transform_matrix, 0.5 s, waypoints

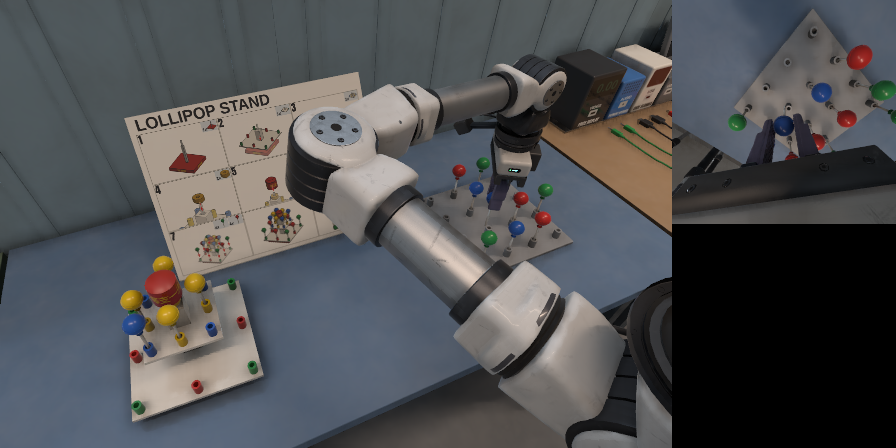R 579 -314 113, 0 0 -100, 66 -75 0, 27. Base. Camera 299 259 636, 56 -42 -72, -61 -79 -2
matrix: 0.754 0.657 0.002 0.579 0.657 -0.754 0.001 -0.314 0.003 0.000 -1.000 0.113; gripper: 0.027
base: 0.000 0.000 0.000

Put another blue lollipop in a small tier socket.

matrix: 0.786 0.618 -0.005 0.633 0.618 -0.786 0.010 -0.146 0.002 -0.010 -1.000 0.186; gripper: 0.023
